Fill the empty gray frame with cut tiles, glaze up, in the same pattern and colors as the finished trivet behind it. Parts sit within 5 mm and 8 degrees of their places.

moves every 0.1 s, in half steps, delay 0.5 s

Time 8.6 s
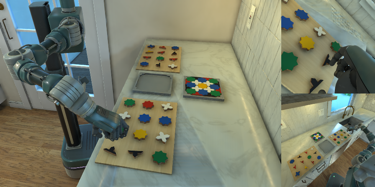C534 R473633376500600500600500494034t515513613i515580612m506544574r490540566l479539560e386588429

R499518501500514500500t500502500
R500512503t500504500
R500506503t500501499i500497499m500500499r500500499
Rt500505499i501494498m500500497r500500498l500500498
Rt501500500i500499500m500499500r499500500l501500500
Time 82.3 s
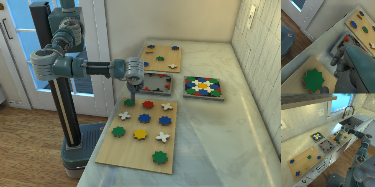C534 R487642447501600500497500600031t515515607i516579608m506543574r490540566l478539560e410587426

hold
R497510503
R497522503
R497526503
R499520501t501502499i501497500
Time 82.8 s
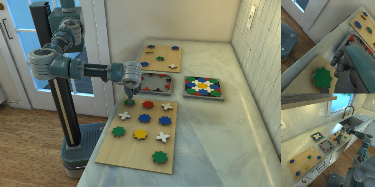C534 R485644445500600500495500600031t515515607i516579608m506543574r490540566l478539560e409587426

R499514501t501505499i501495500
hold
R499502501t500505500i500495500
Rt500501499i500498499
Rt500504499i500496498m500500497r500500498l501501498
Rt501506499i501494498r500500497
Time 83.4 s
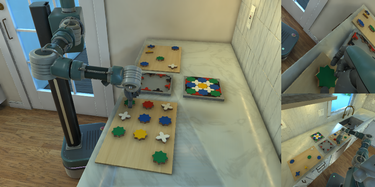C534 R484649446500600500495500600030t516516607i516578608m506543574r490540566l478539560e410587426

R497500503m500500497l501501497
Rt500507499m500500497r500500497
Rm500500497r500500497l501500498
R499492501m500500497l500500498
R500482506m500500497r500500497l500500498
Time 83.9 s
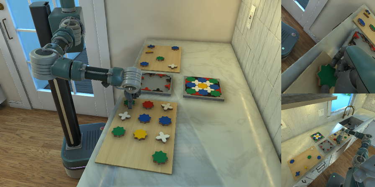C534 R484650445500600500495500600025t516519606i516575607m506543573r490540565l479539559e410587426

R504464520
R507454536500498500500m500500497r500501497l500501498
R512456555500496500500
R519466569500494500500
R522478583500494500500m500501498r500501498l500501498
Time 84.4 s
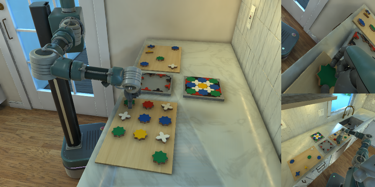C534 R484649445500600500495500600025t516519607i516575607m506543568r490540561l479540555e410587426

R525488591501494499500
R526494596501494499500
R526496596500492500500m500501499r499501499
R526500596500492500500
R527502595500494500500
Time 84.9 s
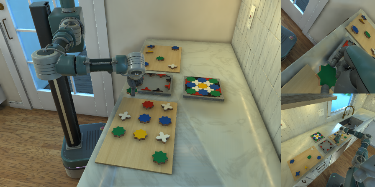C534 R488640458500600500492500600025t516519607i516575607m506544565r490541558l478541553e412587427

R526504596501494499500
R526506594501492499500
R521512584
R517516570500496500500e552504520
R512518552500496500500
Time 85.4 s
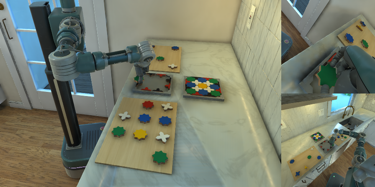C534 R496639483500600500485500599026t516519607i516575607m506545563r490542556l478542551e426589428

R509518538501496499500
R502518521
R499512507
hold
R499500501
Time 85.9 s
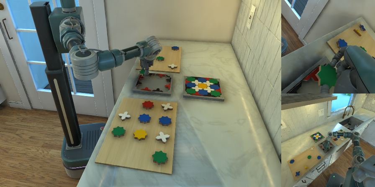C534 R502642505500600500480500598026t516519607i516575607m506545563r489542556l478542551e443592434

hold
hold
R496504502
R496508502499502499500
R496512502
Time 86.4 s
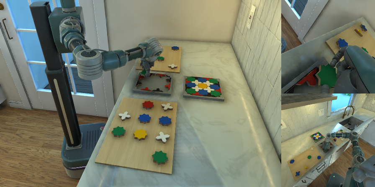C534 R504646508500600501479499598026t516519607i516575607m506545563r489542556l478542551e447593436

R497512503
R499512501
R499508501t501505498i501495499
Rt500502500i500498500
R497502503t500499500i500501500
Rt499498501
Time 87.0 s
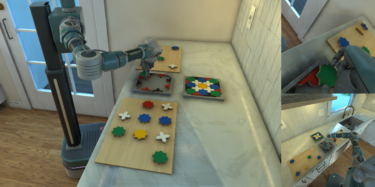C534 R503648508500600500480500598026t516519607i516575607m506545563r489542556l478542551e447593436

Rt499498501i500503500
R497498500t500498501
Rt500499500
Ri499502500
Ri500501500
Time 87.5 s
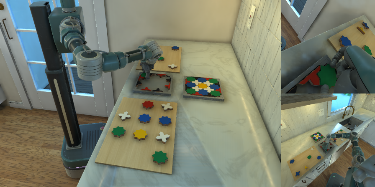C534 R504650508501600500480500598027t516518607i516575608m506545563r489542556l478542551e447594436

Rm500500501
Rm500499505r500498503l500499501
Rm500499506r500498506l501498505
Rt500499499m500500506r500499505l500499504
Rm500500506r500500503l500499503
R497488503m500499505r500500502l501498503
R496476499t500499500m500499504l501499503
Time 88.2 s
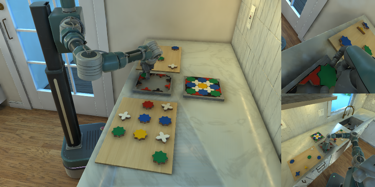C534 R504650508501600500480500598030t516516608i516578608m506545563r489542556l478542551e447594436

R494464483500506500500r500500502
R490458464500512500500r500500502
R483462444500518500500r500500502l500500502
R480470433500522500500r500500502
R476482419499528501500
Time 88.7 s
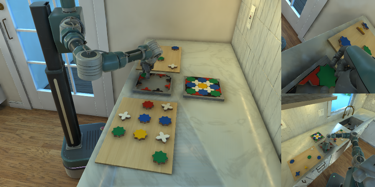C534 R503648508501600500480500598030t516516607i516578608m506544573r490541562l478538557e447594436

R473490408499532501500
R473494402500532500500
R473496402500532500500e414490484
R474498401500532500500e419494491
R474500401500534500500e423496495
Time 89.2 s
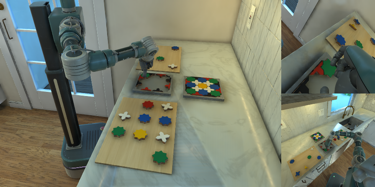C534 R500639495501600500494500600030t516515607i516578608m506543574r490541565l478539560e436591431

R473500402500534500500
R473500402497532500500
R474498404497532500500
R476498402500532500500
R474500401500532500500
